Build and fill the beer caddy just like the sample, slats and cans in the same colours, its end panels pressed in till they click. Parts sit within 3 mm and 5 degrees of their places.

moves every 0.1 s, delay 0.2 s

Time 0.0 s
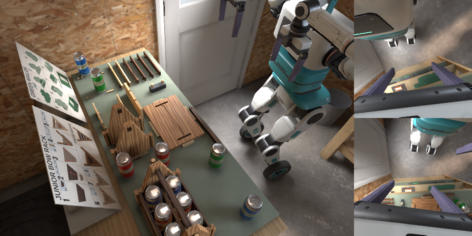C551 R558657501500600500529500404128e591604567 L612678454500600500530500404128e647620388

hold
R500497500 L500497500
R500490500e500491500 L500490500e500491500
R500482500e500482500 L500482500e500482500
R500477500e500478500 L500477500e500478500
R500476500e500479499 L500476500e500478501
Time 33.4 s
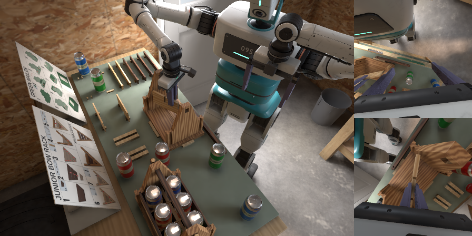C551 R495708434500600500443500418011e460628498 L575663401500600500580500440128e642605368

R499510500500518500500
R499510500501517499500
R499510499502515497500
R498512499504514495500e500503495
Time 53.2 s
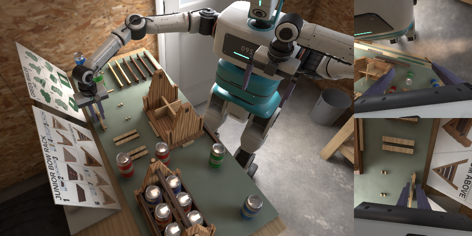C551 R412728429500600500412500452022e458646487 L576663401500600500580500440128e642605368

hold
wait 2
R500490500
R500479500500502500500
R500466500500506500500
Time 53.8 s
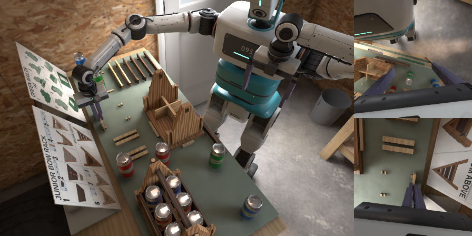C551 R412728429500600500412500452005e458646487 L576663401500600500580500440128e642605368

R500457500500510500500
R500451500500513500500
R501450500500515500500
R506452500500516500500
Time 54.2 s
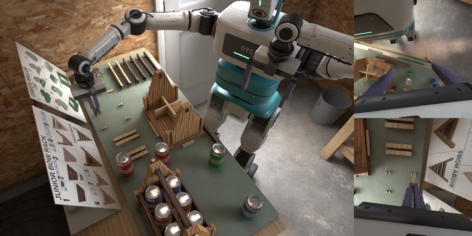C551 R412714429500600500408500460005e458640488 L576663401500600500580500440128e642605368

R512458499501517500500
R520469499501518500500e503481506
R527480498500518499500
R534490498500518499500
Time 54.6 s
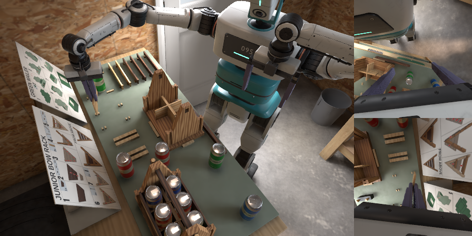C551 R414693429499600500401499484005e460632489 L576663401500600500580500440128e642605368

R538498498500518499500
R541503498500518500500
R543506497500518499500
R544507497500518499500
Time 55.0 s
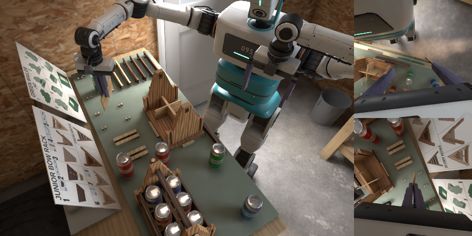C551 R429688428499600500401499512005e460627496 L576663401500600500580500440128e642605368

R543506497500518499500e501496506
R543506497500518499500e502494504
R543506497500518499500e502494500
R542507497501518498500e502495495
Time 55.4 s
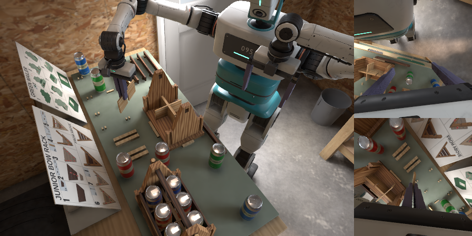C551 R448690427499600500408499538005e460625501 L576663401500600500580500440128e642605368

R539507495502518496500
R537508494504517493500
R535508494505516492500
R534508494506515492500
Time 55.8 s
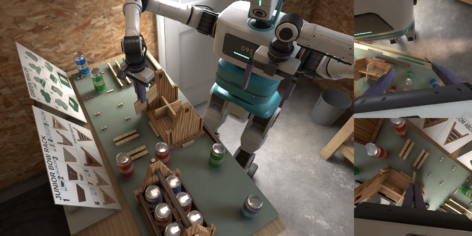C551 R466693425502600502422501562005e461623499 L576663401500600500580500440128e642605368

R534509494507515493500
R533511493507515493500
R530514494506513494500
R520517496504509496500e502503488
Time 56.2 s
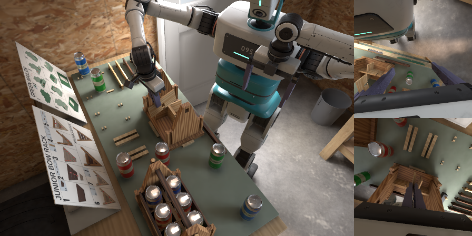C551 R482697422515599509439502579005e462623490 L576663401500600500580500440128e642605368

R510518498502505498500
R503511499
hold
hold
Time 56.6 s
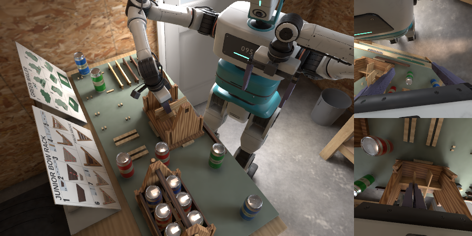C551 R491704420522597513452500588005e463625484 L576663401500600500580500440128e642605368

hold
R500504500
R500507501
R500507501
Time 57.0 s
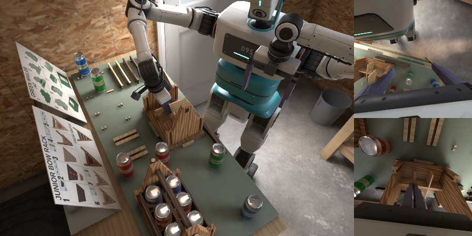C551 R491705420522597513452500588005e463625484 L576663401500600500580500440128e642605368

R500504500
R502502501
R504500502499500501500
R505498503496500506500
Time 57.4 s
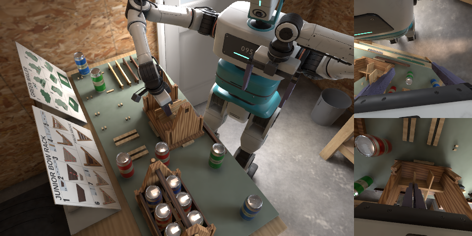C551 R492708420523597513452500588005e462626484 L576663401500600500580500440128e642605368

R505497503493500512500
R505498504491500514500
R504499503491500512500
R502500502495500507500
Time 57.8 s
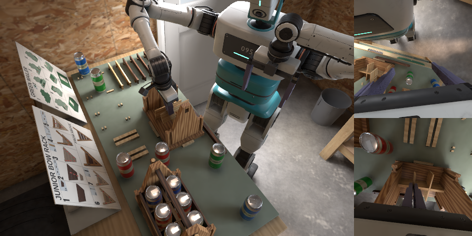C551 R494707421510599505452500587005e463623486 L576663401500600500580500440128e642605368

hold
hold
R499508500497500497500
R499516501493500496500
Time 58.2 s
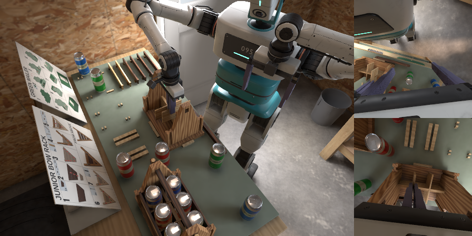C551 R494707422501600499451502587005e464620489 L576663401500600500580500440128e642605368

R499517502492500496500
R499513502494500497500
R500508501497500498500
R500504501
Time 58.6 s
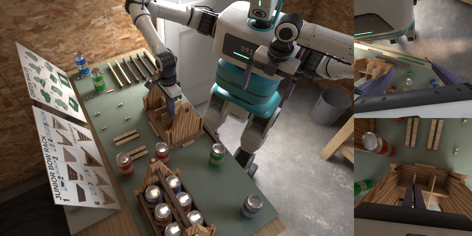C551 R494713423506599489452512587005e461625495 L575663401500600500580500440128e642605368

R498502503e500498503
R497502504501500501500
R499501503504500502500
R500502501507500504500
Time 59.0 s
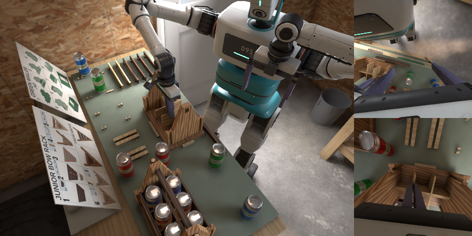C551 R494715423507599488452514587005e460626497 L576663401500600500580500440128e642605368

R500503499509500505500
R501503499508500504500
R501501500504500503500
R500500500501500501500
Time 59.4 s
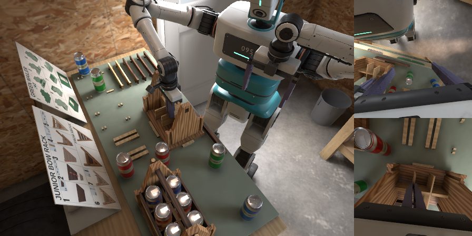C551 R494716423502600498452502588005e462624490 L576663401500600500580500440128e642605368

hold
hold
R500512500
R500523500
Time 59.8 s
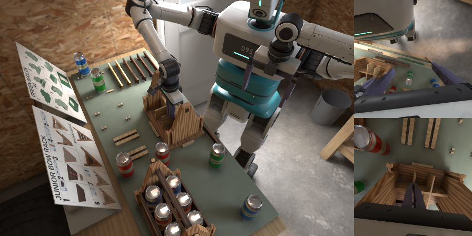C551 R494716423500600500452500588005e463623487 L576663401500600500580500440128e642605368

R500519499
R500509499
hold
R500501501
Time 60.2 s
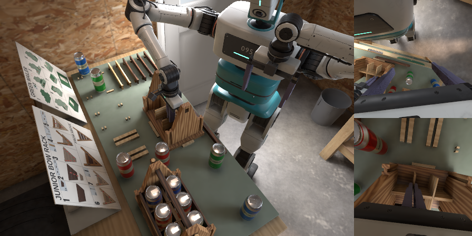C551 R494723423500600500452500588005e462626485 L575663401500600500580500440128e642605368

hold
hold
R500501500500500500517
hold
hold
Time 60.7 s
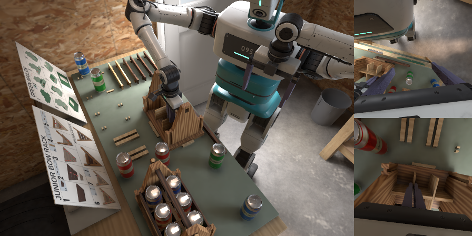C551 R494724423500600500452500588005e462627485 L576663401500600500580500440128e642605368

hold
hold
hold
hold
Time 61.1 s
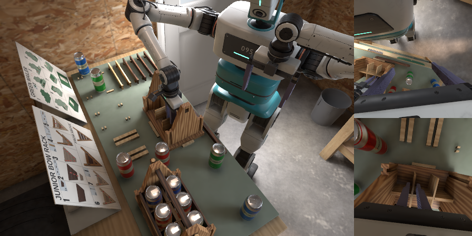C551 R494724423500600500452500588022e462627484 L576663401500600500580500440128e642605368

hold
R500488500
R500474500
R500461500e504482511
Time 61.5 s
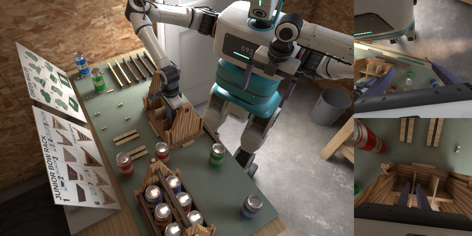C551 R494724423500600500452500588022e462627484 L576663401500600500580500440128e642605368

R500452500e506478512
R500447500
R500447500
R500448500
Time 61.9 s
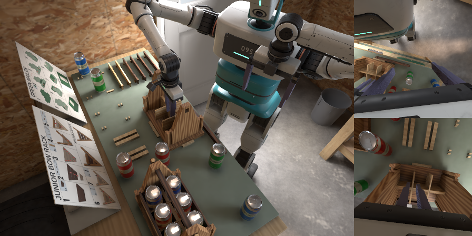C551 R494708423500600500452500587022e464619489 L576663401500600500580500440128e642605368

R500451500
R500462501
R500474500
R500487500
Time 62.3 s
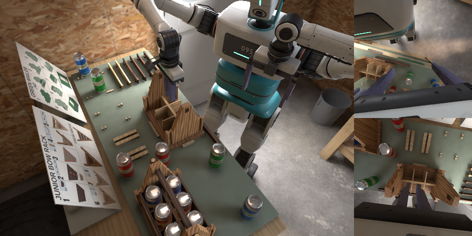C551 R494684423500600500452501588022e467612493 L576663401500600500580500440128e642605368

R500496500
R500500500e502497500
Re502497500
hold
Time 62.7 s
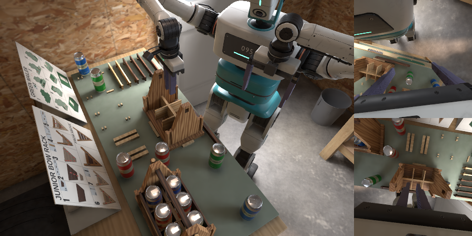C551 R494677423500600500452500588022e468610494 L576663401500600500580500440128e642605368

B500500499
B500500493
B500500481
B500500468
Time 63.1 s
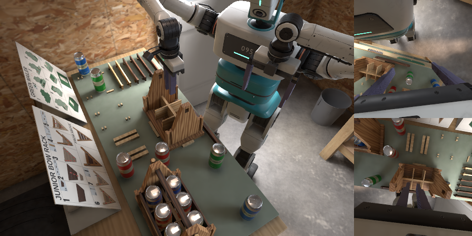C551 R494677423500600500452500588022e468609494 L575663401500600500580500440128e642605368

R499500501 B500500455
L499500501 B500500445
B500500437
R500500501 B500500431
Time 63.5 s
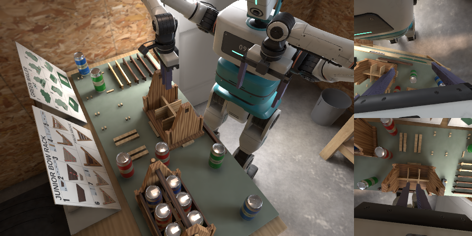C551 R489677432500600500460500592022e471609505 L569663402500600500574500433128e632605363

B500500428
B500500427
B500500429
B500500433
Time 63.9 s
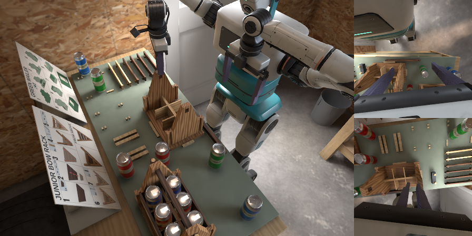C551 R482677455500600500480500598022e479609530 L554663409500600500558500419128e607605357

B500500440
B500500449
B500500460
R500500499 B500500473
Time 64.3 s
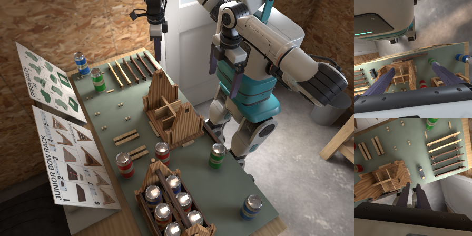C551 R480677477500600500501500600022e493609552 L540663418500600500540500408128e582605356

L500500499 B500500486
R500500498
hold
hold
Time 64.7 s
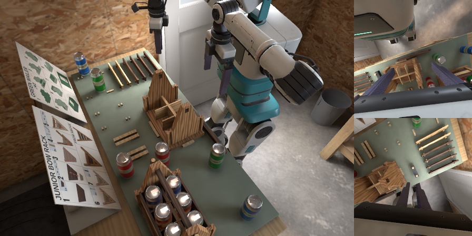C551 R481677487500600500510500599022e500609560 L535663422500600500531500405128e571605357

hold
hold
R498506507500504500503 L501503491
R496512515500508500500 L501506480
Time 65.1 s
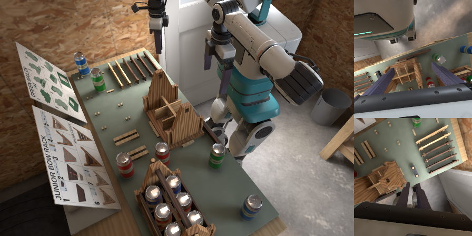C551 R481677487500600500510500600022e500609559 L535663422500600500532500405128e572605357

R493518522500511500500 L502510470
R491523527500514500500 L503512463
R490526531500516500500 L503513458e527524480
R490526532500517500500 L503513456
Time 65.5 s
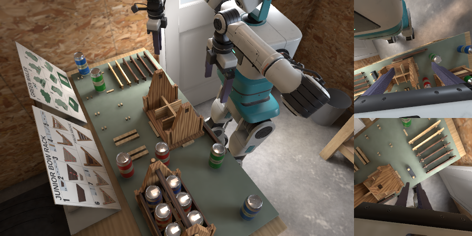C551 R479683494500600500523500597025e501612565 L536666412500600500532501405128e576610351

R490526532500517500500 L503513456
R490527532501517500500 L503514457
R490527532501517500500e509523522 L503513459
R490526532500516501500e510525521 L502512462
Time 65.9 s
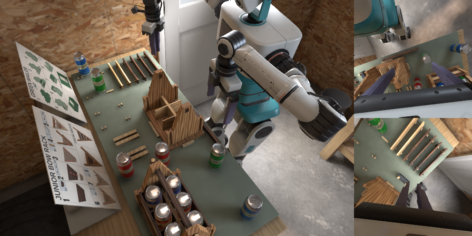C551 R474695509500600499548501588025e504621576 L537672393500600501531501405128e588622343

R490526532500516501500e511525520 L501509471
R490526532501517500500e511524518 L501506480
R490527533501517500500 L501503490
R490527532500517500500 L500500497
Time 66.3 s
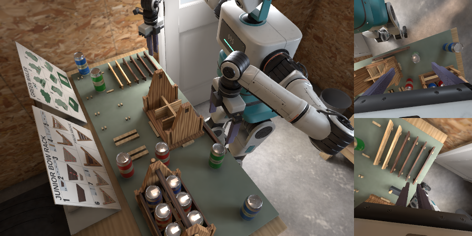C551 R470707523500600499569501573025e509632586 L538677378500600501531501405128e598632339

R491529530500516500500e512521513
R492530527501513500500
R495526517501508501500
R498520506500504501500
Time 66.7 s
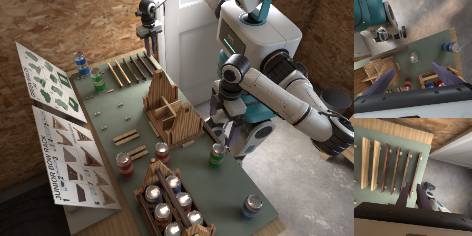C551 R466720537501600499585500553025e515641592 L538677376500600500531500405128e599633339

R499511501
hold
L500500500
hold
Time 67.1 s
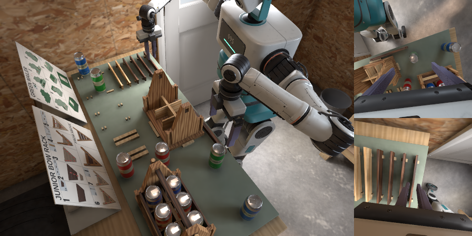C551 R465727540500600500588500548025e516644594 L538677376500600500532500405128e599633339

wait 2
R500511500
R500521499
R501524499
R500522500
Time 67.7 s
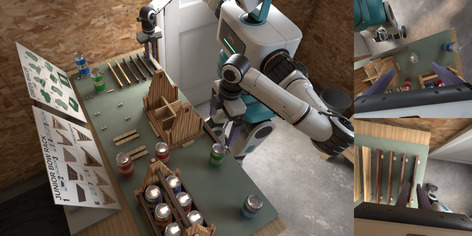C551 R465730540500600500588500548025e515644593 L538677376500600500532500405128e599633339

R500513500
hold
R500500500
R500500500500500500475
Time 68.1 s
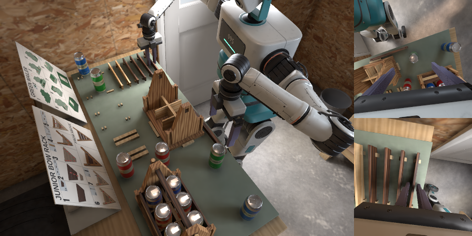C551 R465738540500600500588500548025e513646592 L538677376500600500532500405128e599633339

hold
hold
hold
hold
hold
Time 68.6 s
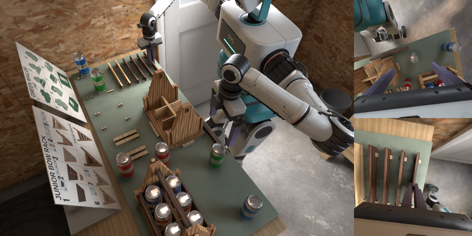C551 R465738540500600500588500548007e513646592 L538677376500600500532500405128e599633339

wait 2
R500490500
R501479499
R508471490
R516469479
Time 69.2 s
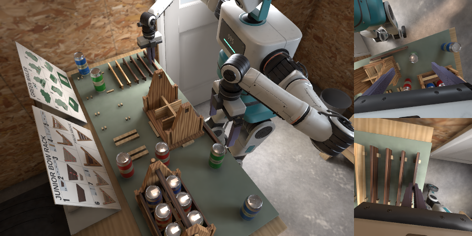C551 R465735540500600500588500548007e514646592 L538677376500600500532500405128e599633339

R522472470
R527478463
R529481459
R530483459
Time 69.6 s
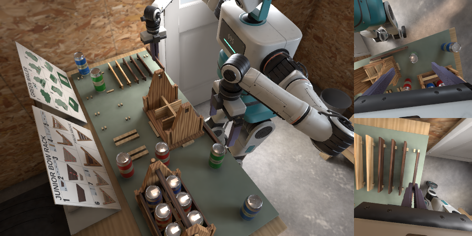C551 R473722529499600500588501548007e514643592 L538677376500600500532500405128e599633339

R531484459
R531484459e478482473
R530484459e478479469
R530484459e478480464
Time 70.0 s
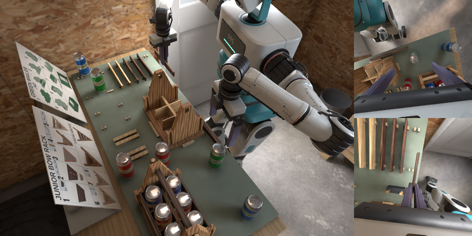C551 R486714511499600500588501548007e505638584 L538677376500600500532500405128e599633339

R529483458e479479461
R529484458e481479457
R527485457e484480452
R524487454e487482448
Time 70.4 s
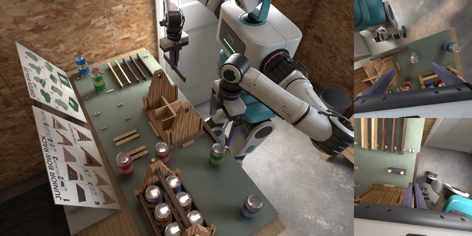C551 R499707492499600500588500548007e495628568 L538677376500600500532500405128e599633339

R519490451500500497500e489488445
R515493449501500494500e491494444
R510496448501499493500
R506499448501499494500
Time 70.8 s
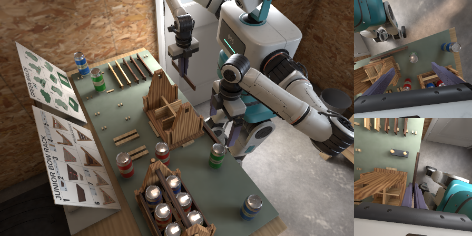C551 R509702471502600502588497548007e489620545 L538677376500600500532500405128e599633339

R504503449501500494500
R502508454501500495500
R500514470501500497500
R499517486500500498500
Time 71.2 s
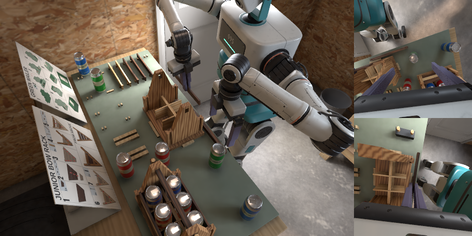C551 R512702448512599505586487549007e487622520 L538677376500600500532500405128e599633339

R498511496
hold
R499501500
hold
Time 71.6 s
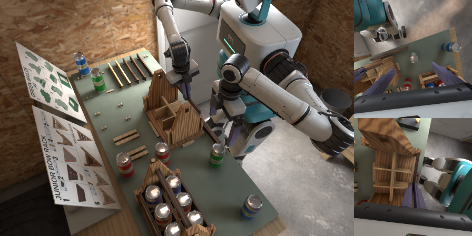C551 R512707442515599505586484548007e487627511 L538677376500600500531500405128e599633339

hold
hold
R500503501
R500506501
R500506501
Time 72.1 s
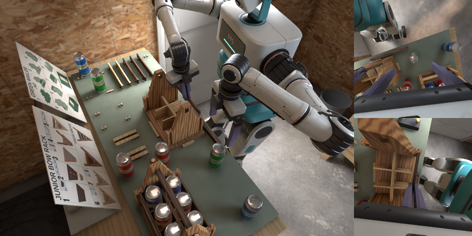C551 R512708442515599505586484549007e487627511 L538677376500600500532500405128e599633339

R500504500
R499502499500499500500
R498502499500498500500
R498503501
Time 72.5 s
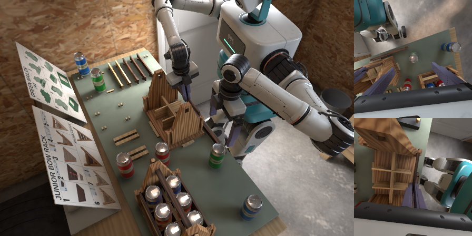C551 R512710442515599506586484549007e487628511 L538677376500600500532500405128e599633339

R498503503500500501500
R498502502500501502500
R498501500500502503500
R499502500498502506500
